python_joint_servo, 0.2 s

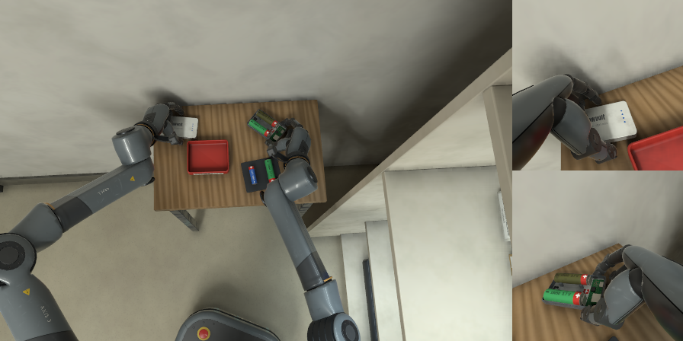R joints 58 5 -46 50 21 -44 92, 772 94 14, 19 62 -76, 93 -37 -7, 33, tips 18 13 124, 27 80 125, 6 45 64, -14 43 56. L joints 76 76 -102 90 59 -26 92, 696 358 14, 14 -35 -93, -88 -46 4, 46, tips 17 -4 124, 27 -89 125, 6 -44 75, -13 -40 67. Torso joints 577. Base. Camera 383 32 1176, 23 7 -97, 35 -94 2
right.servo_j([1.019, 0.093, -0.804, 0.872, 0.363, -0.776, 1.601])
right.gripper.move(0.033)
right.move_thumb(0.018, 0.013, 0.124)
right.move_index(0.027, 0.080, 0.125)
right.move_middle(0.006, 0.045, 0.064)
right.move_ring(-0.014, 0.043, 0.056)
left.servo_j([1.328, 1.333, -1.782, 1.579, 1.035, -0.455, 1.612])
left.gripper.move(0.046)
left.move_thumb(0.017, -0.004, 0.124)
left.move_index(0.027, -0.089, 0.125)
left.move_middle(0.006, -0.044, 0.075)
left.move_ring(-0.013, -0.040, 0.067)
torso.move(0.577)
base.move(0.000, 0.000, 0.000)

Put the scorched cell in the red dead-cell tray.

right.servo_j([1.015, 0.096, -0.803, 0.883, 0.361, -0.779, 1.603])
right.gripper.move(0.017)
right.move_thumb(0.026, 0.060, 0.108)
right.move_index(0.023, 0.034, 0.106)
right.move_ring(-0.013, 0.043, 0.056)
left.servo_j([1.341, 1.351, -1.775, 1.602, 1.041, -0.474, 1.605])
left.move_thumb(0.016, -0.004, 0.124)
left.move_middle(0.006, -0.043, 0.075)
